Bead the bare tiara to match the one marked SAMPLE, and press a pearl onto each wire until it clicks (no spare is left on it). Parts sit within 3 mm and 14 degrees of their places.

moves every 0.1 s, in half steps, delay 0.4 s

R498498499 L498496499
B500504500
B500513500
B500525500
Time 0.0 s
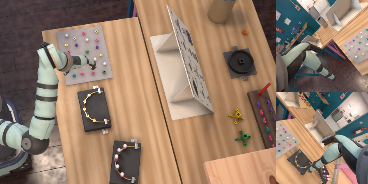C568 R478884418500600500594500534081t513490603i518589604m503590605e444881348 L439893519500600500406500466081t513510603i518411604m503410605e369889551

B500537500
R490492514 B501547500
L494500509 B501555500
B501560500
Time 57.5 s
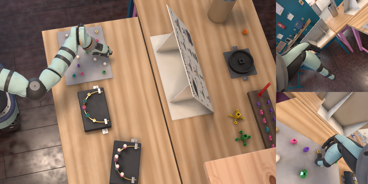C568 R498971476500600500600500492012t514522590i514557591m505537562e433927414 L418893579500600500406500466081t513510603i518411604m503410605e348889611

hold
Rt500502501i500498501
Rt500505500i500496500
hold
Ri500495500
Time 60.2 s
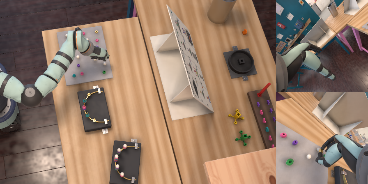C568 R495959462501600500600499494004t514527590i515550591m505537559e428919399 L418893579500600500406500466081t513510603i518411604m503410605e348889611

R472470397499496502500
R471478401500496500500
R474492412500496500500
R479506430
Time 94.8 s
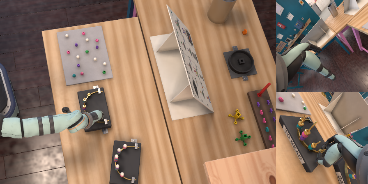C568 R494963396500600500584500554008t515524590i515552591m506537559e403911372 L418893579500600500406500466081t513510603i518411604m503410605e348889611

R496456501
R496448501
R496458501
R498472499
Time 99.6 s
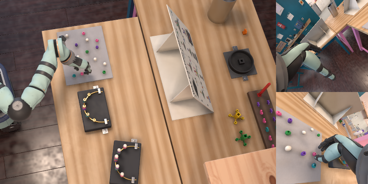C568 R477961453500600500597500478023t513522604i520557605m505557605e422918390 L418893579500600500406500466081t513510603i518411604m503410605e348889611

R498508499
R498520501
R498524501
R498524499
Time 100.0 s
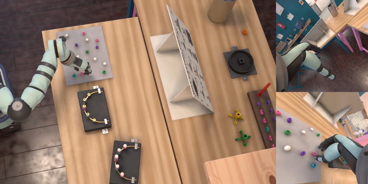C568 R478961452500600500597500478023t513522604i520557605m505557605e422918389 L418893579500600500406500466081t513510603i518411604m503410605e348889611

R496518499
R496510499
R498502499
hold
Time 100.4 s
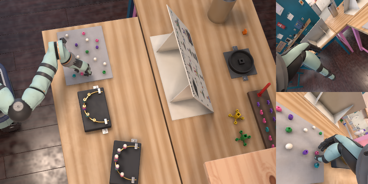C568 R478967452500600500597500478023t513522604i520557605m505557605e422921390 L418893579500600500406500466081t513510603i518411604m503410605e348889611

Rt500503500i500497500m500497500
Rt500505500i500495500m500495500
Ri500495500
Rt499505500i500495500m500495500
R498498499t499504500i500495500m500495500
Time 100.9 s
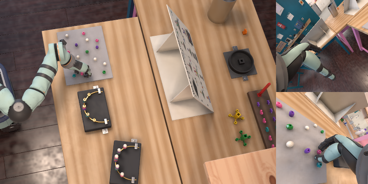C568 R477969452500600500597500478022t513522604i520556605m505557605e422922389 L418893579500600500406500466081t513510603i518411604m503410605e348889611

Rt500504500i500495500m500495500
Rt500500499i500499500m500495500
Rt500503499i500498499m500499499
Rt500508497i499496498m500498498
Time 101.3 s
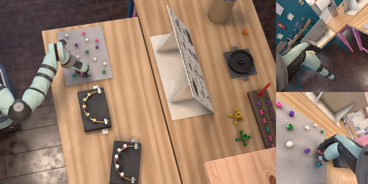C568 R478969452500600500597500478011t513527605i520551606m505551605e422922389 L418893579500600500406500466081t513510603i518411604m503410605e348889611

Rt501512497i499495498m500497498
hold
hold
R498484499t501509497
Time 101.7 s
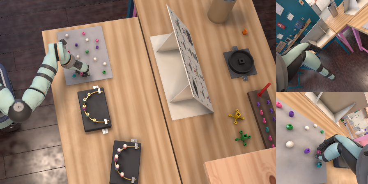C568 R478969452500600500597500478010t513527604i520549605m505549605e422922389 L418893579500600500406500466081t513510603i518411604m503410605e348889611

R499468496i499495498
R505454481500498500500
R510444461500496500500
R516438442500494500500
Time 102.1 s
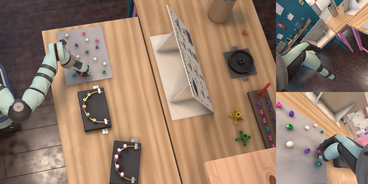C568 R477968452500600500597500478008t513529604i520549605m506549605e422921389 L418893579500600500406500466081t513510603i518411604m503410605e348889611

R519438429500492500500
R521446421500492500500
R523458423501494498500
R520480435501494498500
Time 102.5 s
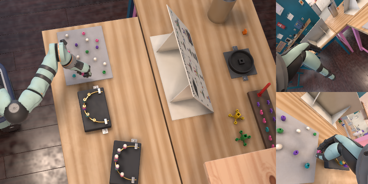C568 R480956444500600500598500480008t513529604i520549605m506549605e417914384 L418893579500600500406500466081t513510603i518411604m503410605e348889611

R513502450500494500500
R506514471
R501516490
R498508499
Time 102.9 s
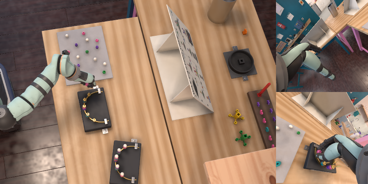C568 R485948428500600500599500486008t513529604i520549605m506549605e409908377 L418893579500600500406500466081t513510603i518411604m503410605e348889611

hold
hold
hold
hold
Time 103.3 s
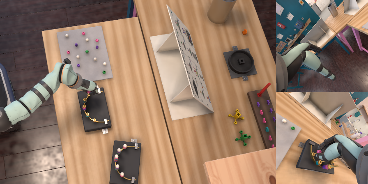C568 R486952424500600500599500487008t513529604i520549605m506549605e407908376 L418893579500600500406500466081t513510603i518411604m503410605e348889611

hold
R498498501
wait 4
R496500499
R496504499
R498506501
R498510501
R498512499
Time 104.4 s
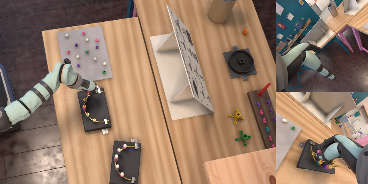C568 R486952424500600500599500487008t513529604i520549605m506549605e407908376 L418893579500600500406500466081t513510603i518411604m503410605e348889611

R498514501t502508498m499495498
R496510501t501506499i499495499m499497499
R496504499t500502500i500498500m500499500
R498500499t499499500i500501500m501501500
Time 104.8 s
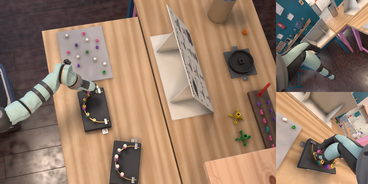C568 R486955424500600500599500487008t513529604i520550605m506549605e408909376 L418893579500600500406500466081t513510603i518411604m503410605e348889611

Rt499499500m501502500
Rt499498499i500502499m500502499
Rt500498500i500503500m500503500
Rt500496500i500504500m500504500
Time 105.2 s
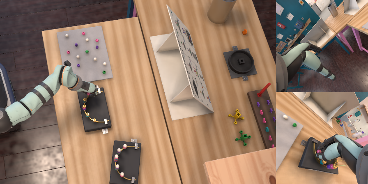C568 R486957424500600500599500487009t513528604i520550606m505549605e408909376 L418893579500600500406500466081t513510603i518411604m503410605e348889611

Rt500497500i500504500m500505500
hold
R498494501t500499500m500502500
R498484501
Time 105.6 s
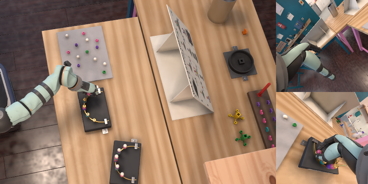C568 R486957424500600500599500487013t513526604i520553605m506552605e408909376 L418893579500600500406500466081t513510603i518411604m503410605e348889611

R498470501t500499500
R494458509
R488454522500498500500
R481466547500494500500
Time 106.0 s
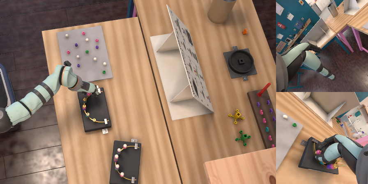C568 R486957424500600500599500487020t513524604i520556605m506556605e408909376 L418893579500600500406500466081t513510603i518411604m503410605e348889611

R475486572500492500500e531506525
R469504585500490500500e534516528
R468516589500490500500
R468528587500490500500
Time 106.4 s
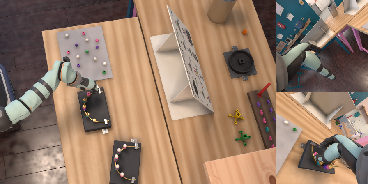C568 R485949428500600500599500489021t513523604i520556605m506556605e409908377 L418893579500600500406500466081t513510603i518411604m503410605e348889611

R470532581500490500500
R474532567500492500500
R480530553502494501500
R487526534502496501500
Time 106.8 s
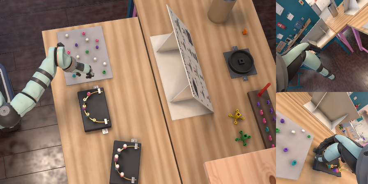C568 R479951447500600500600500496021t513523604i520556605m506556605e417912384 L418893579500600500406500466081t513510603i518411604m503410605e348889611

R491518518
R494508507500498500500
hold
hold
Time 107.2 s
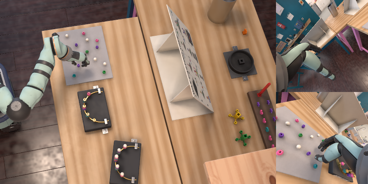C568 R474959461500600500600500501021t513523604i520556605m506556605e422918390 L418893579500600500406500466081t513510603i518411604m503410605e348889611

hold
hold
hold
R499498498
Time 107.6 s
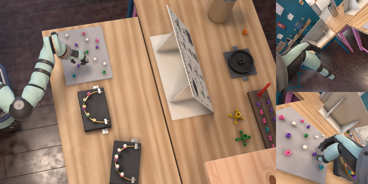C568 R473961462500600500600500502021t513523604i520556605m506556605e423919391 L418893579500600500406500466081t513510603i518411604m503410605e348889611

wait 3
R498508499
R498520499
R498524499
R498524501
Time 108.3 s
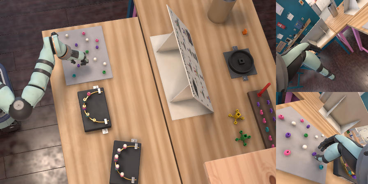C568 R473961462500600500600500502021t513523604i520556605m506556605e423919391 L418893579500600500406500466081t513510603i518411604m503410605e348889611

R498518501
R498510499
hold
hold
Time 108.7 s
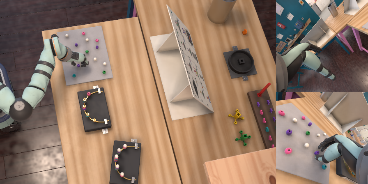C568 R473967462500600500600500502021t513523604i520556605m506556605e423922391 L418893579500600500406500466081t513510603i518411604m503410605e348889611

Rt500502500i500498500m500498500
Rt500504500i500496500m500495500
Ri500496500
Rt500504500i500496500m500495500
Rt500503500i500495500m500495500
